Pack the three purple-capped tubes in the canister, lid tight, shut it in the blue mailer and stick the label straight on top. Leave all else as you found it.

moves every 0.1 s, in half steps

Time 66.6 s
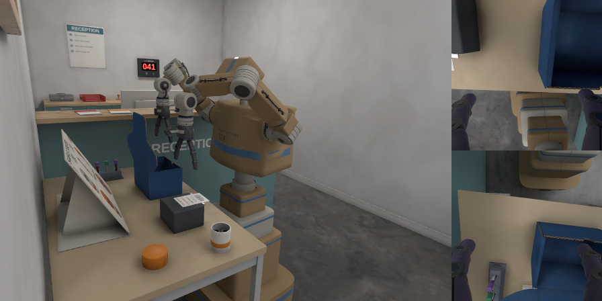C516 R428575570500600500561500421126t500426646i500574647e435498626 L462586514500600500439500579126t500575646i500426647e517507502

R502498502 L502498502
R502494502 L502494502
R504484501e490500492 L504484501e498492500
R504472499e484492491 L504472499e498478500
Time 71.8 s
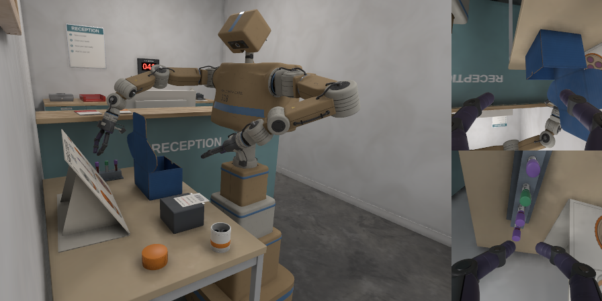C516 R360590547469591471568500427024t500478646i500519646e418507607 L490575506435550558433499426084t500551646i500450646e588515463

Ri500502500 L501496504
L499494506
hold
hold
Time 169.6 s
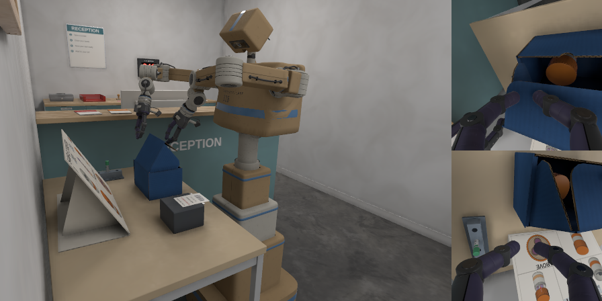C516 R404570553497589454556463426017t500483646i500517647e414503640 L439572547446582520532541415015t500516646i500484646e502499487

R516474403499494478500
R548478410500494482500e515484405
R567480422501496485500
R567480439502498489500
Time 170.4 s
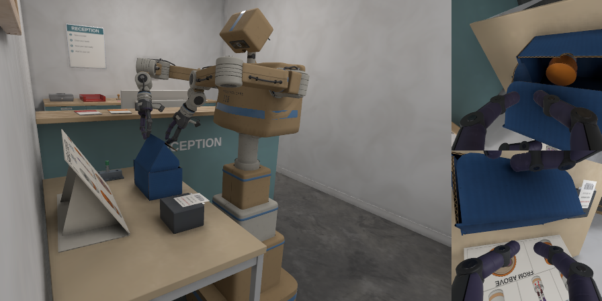C516 R419565530514588455553455428017t500483646i500517647e417499616 L439572547446582520532542415016t500517646i500484646e502499488

hold
hold
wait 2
R502500502
hold
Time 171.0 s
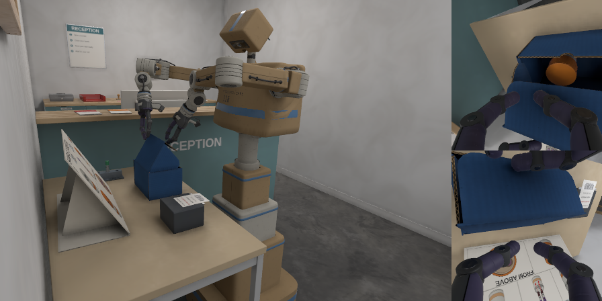C516 R419565530514588455553455429017t500483646i500517647e417500616 L439572547446582520532542415016t500517646i500484646e502499488

hold
hold
R521506512 L498498498500498500500
R537516521500498500500 L495500497500496502500
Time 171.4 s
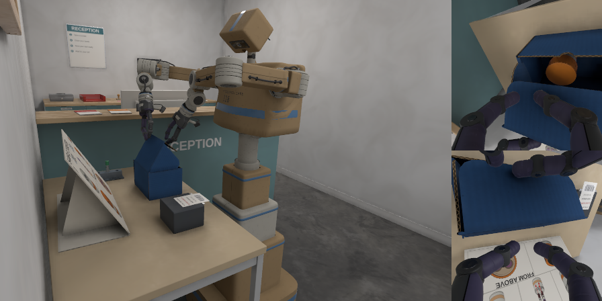C516 R420566531514588455553455428017t500483646i500517647e417500617 L438572546446582520532542415016t500517646i500484646e502499488

R540522524 L500520500497496505500e497512505
R533524520 L509542504495498507500e495526505
R528526517 L512552508495500507500e493536506
R526526515 L511550506495500507500e495540503
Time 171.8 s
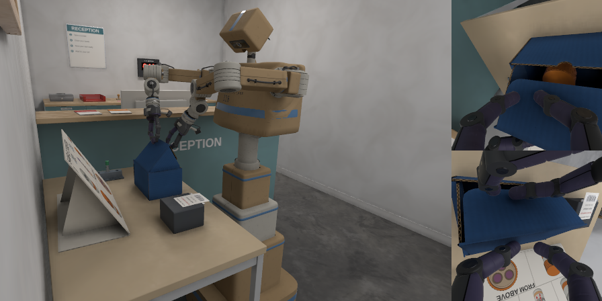C516 R427571535514588454554455429016t500484646i500517647e416504621 L439579547443580517532541414017t500517646i500484646e501504489

R523526513 L509542504495500507500t500501501e496536503
R521522512 L506530501497500507500e500524500
R521522512 L506522501499500504500
R519520510t500498501 L509514502498500502500
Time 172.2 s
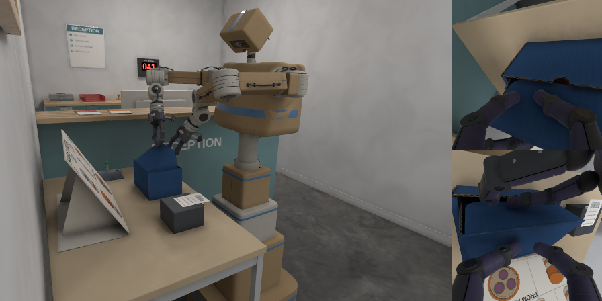C516 R431576538514588454554455429015t500484645i500517647e415507623 L440587548440578515531540414017t500517647i500484646e501509490

R516520509 L516502509498500502500
R516522509 L530494514
R516524509t500498501 L547482502t500500499
R516526509 L562474485t500499499
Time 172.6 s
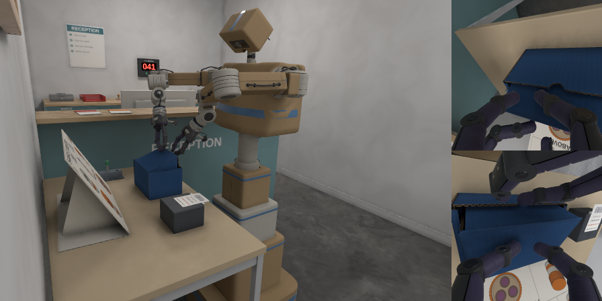C516 R433581540514588455554455429015t500485646i500517647e415511624 L447586549439578515530540413017t500518646i500484646e501509490

R516530507t500497501 L560474465
R511532506 L555476452
R509532504 L557482433507494503500e558490424
R507530503 L564490417514488507500e587510398
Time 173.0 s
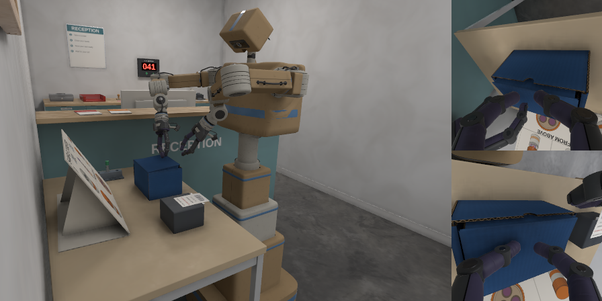C516 R435588541514588455554455429016t500484646i500517647e415515624 L458582537437576515532543415017t500517646i500484646e508506478

R507524503 L567508410527478513500
R506516501 L567528408538470516500
L564536407545464519500
R504498501t500498501 L564540399549462520500
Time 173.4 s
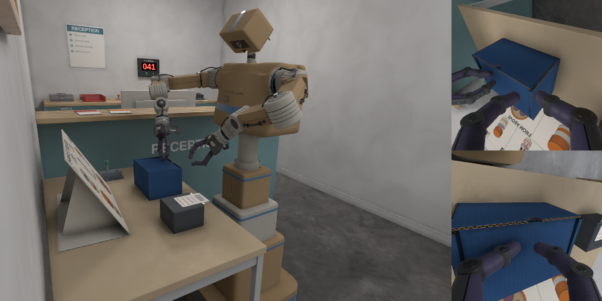C516 R436591541514588455554455429016t500484646i500517647e415517624 L470588519427565520543567439016t500517646i500484646e543525456

R502478502498496502500 L562536395550464522500
R494458501497488505500 L558536398548468525500e661520507
R478452501489462517500t500500499 L559538400552470524500e617502514
R463460500482434530500t500501499 L559540402554474523500e585498515
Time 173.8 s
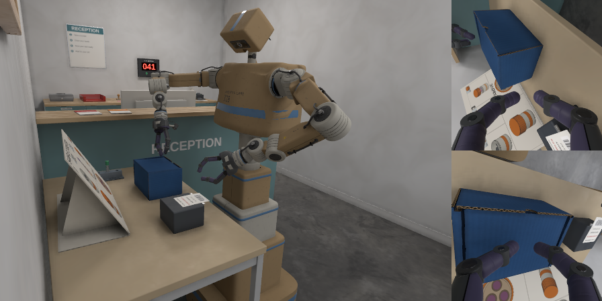C516 R433584541515587453569457442018t500482646i500517647e415513626 L482595498415547522542588477016t500517646i500484646e578532455

R457470499477418538500t500502499 L559540404556478523500e557508517
R457472499476414540500t500501500 L558538408554480521500e532518516
R457474499474414542500 L551532424546484517500
R459474498472416543500 L536522449533490511500
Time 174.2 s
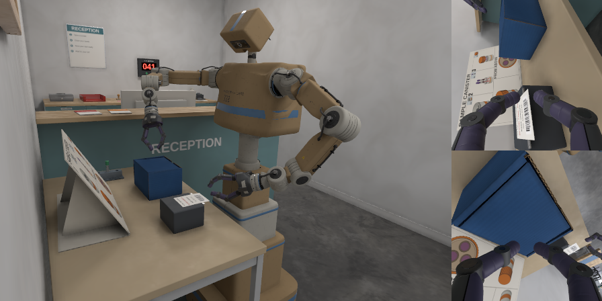C516 R425579540520584450597477500017t500483646i500517647e414508629 L492602480407528524532594514016t500517646i500484646e586534457

R457476499472420543500e499474504 L519510475518496506500
R457476501472424543500e502472502 L507502492
R465478501475436538500
R476482501481452528500
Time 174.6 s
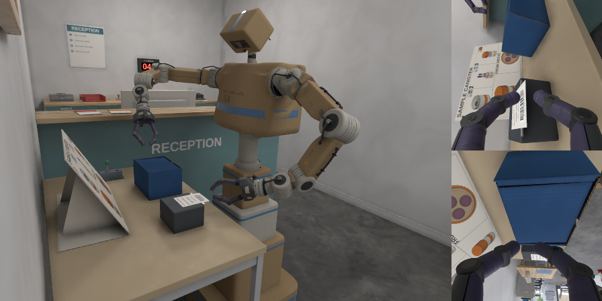C516 R417575539523581446587507548017t500483646i500517647e414503630 L493603478406525525530593519016t500517646i500484646e587536458

R488492502489474517500
R496494501
hold
hold
hold
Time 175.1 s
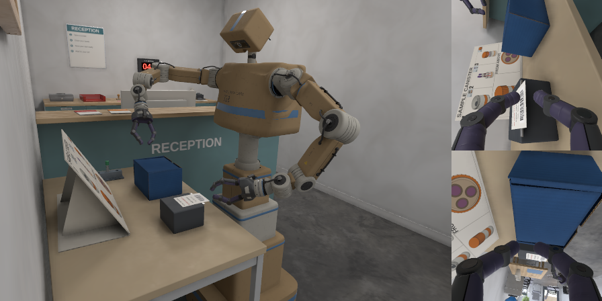C516 R416574539523580445583513554017t500483646i500517647e414502630 L493603478406525525530594519016t500517646i500484646e587536458

hold
R501498504 L498496502
R501498506 L496496503
L496496503
R501498504
hold
